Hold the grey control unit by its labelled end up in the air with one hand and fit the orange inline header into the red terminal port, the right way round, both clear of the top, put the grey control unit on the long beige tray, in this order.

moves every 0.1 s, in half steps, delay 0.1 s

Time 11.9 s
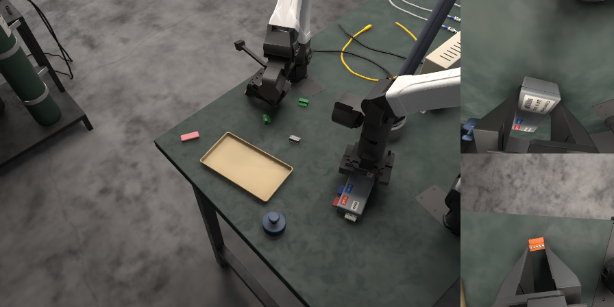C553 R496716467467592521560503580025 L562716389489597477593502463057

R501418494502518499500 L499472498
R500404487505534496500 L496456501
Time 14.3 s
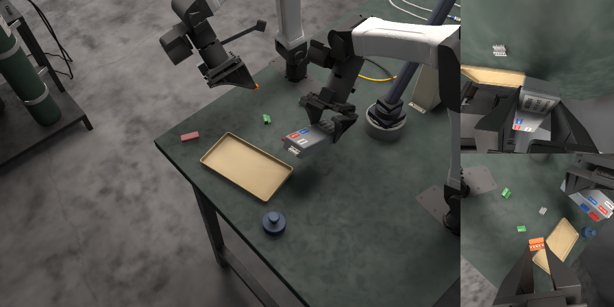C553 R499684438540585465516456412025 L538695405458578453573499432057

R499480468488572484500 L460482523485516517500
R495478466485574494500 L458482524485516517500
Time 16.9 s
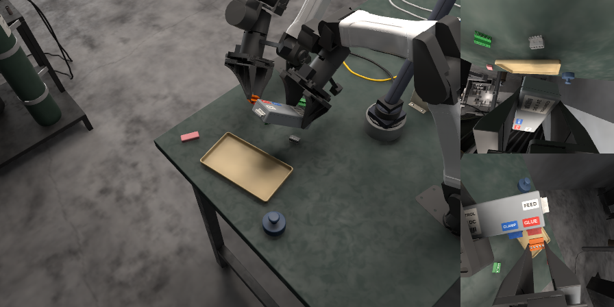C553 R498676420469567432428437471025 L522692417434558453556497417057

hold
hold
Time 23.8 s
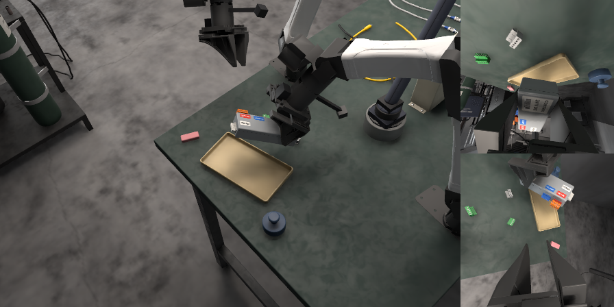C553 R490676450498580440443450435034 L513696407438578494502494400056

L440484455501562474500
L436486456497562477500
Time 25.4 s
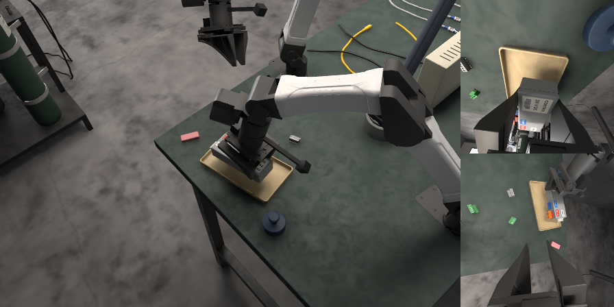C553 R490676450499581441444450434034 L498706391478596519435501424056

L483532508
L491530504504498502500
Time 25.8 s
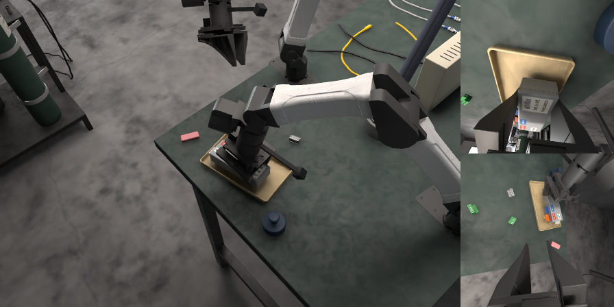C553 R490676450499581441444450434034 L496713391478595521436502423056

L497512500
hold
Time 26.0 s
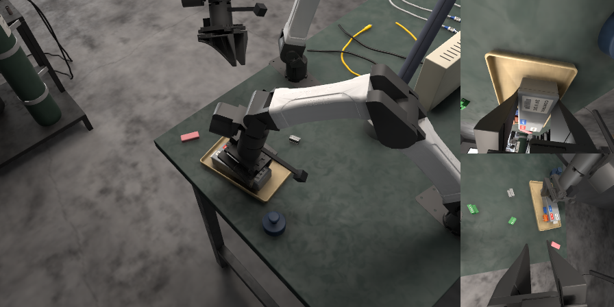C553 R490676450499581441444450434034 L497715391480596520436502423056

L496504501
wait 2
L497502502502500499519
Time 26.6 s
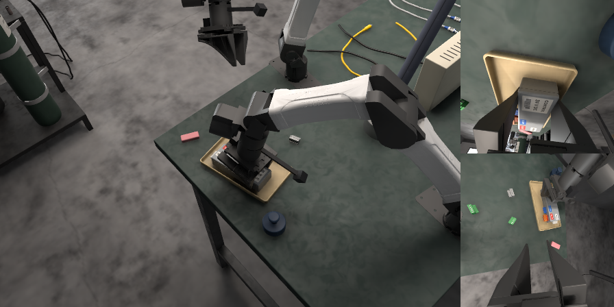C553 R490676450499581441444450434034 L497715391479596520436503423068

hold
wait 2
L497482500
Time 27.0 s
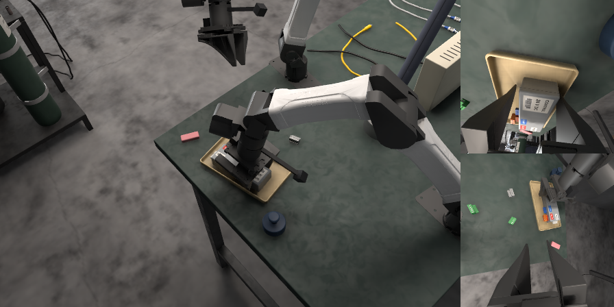C553 R490676450499581441444450434034 L497715391480596520436503423075

L497458500
L500428497500500500500
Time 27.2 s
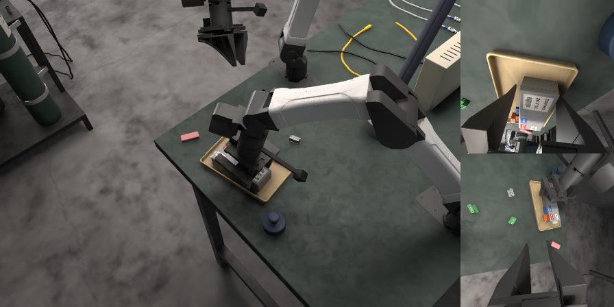C553 R490676450499581441444450434034 L497714391480596520436503423075

L507404492
L516396485
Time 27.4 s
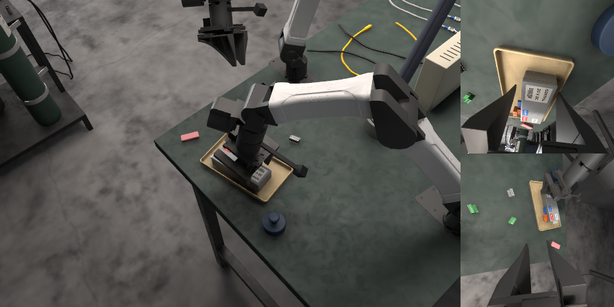C553 R490676450499581441444450434034 L497708391480596520436503423075

L526404478
L527424477500500503500
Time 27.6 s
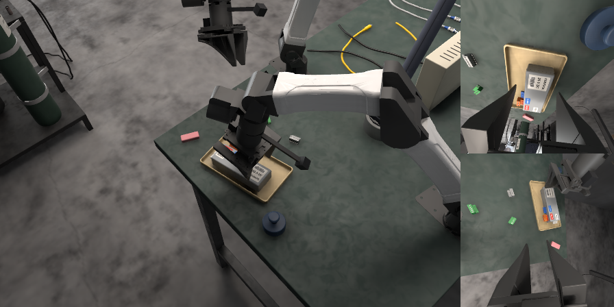C553 R490676450499581441444450434034 L498700389480596520436503423075

L523444480
L512464489
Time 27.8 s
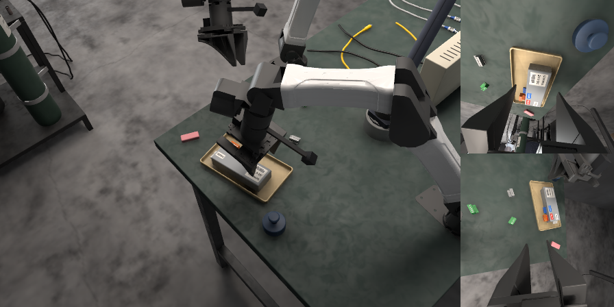C553 R490676450499581441444450434034 L501694387480596520436503423075

hold
hold
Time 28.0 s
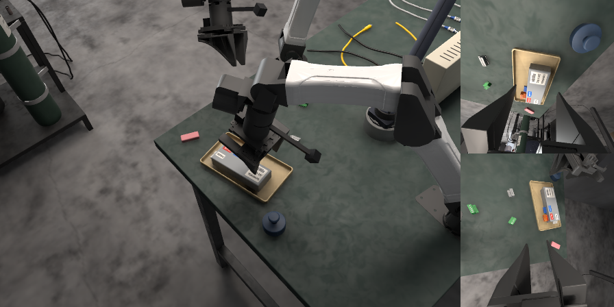C553 R490676450499581441444450434034 L502692387480596520436503423075

hold
hold
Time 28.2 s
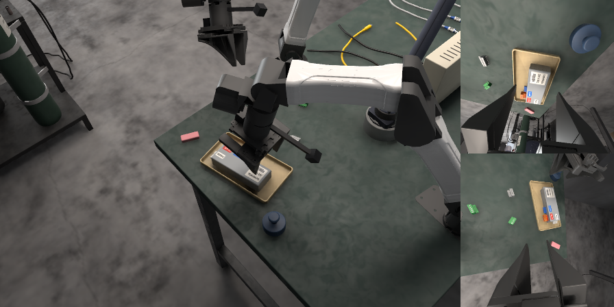C553 R490676450499581441444450434034 L502692387480596520436503423075

hold
hold
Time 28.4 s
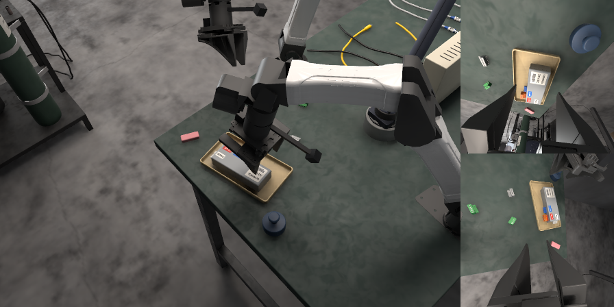C553 R490676450499581441444450434034 L502692387480596520436503423075

hold
hold
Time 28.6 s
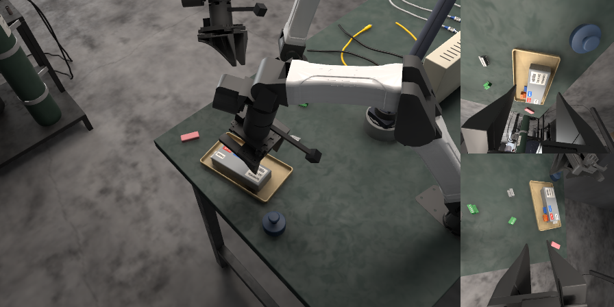C553 R490676450499581441444450434034 L502692387480596520436503423075

hold
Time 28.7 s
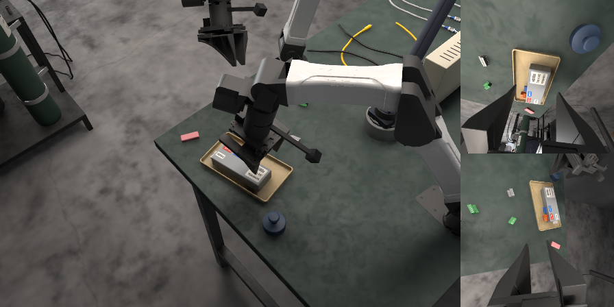C553 R490676450499581441444450434034 L502692387480596520436503423075

hold
hold
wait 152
done
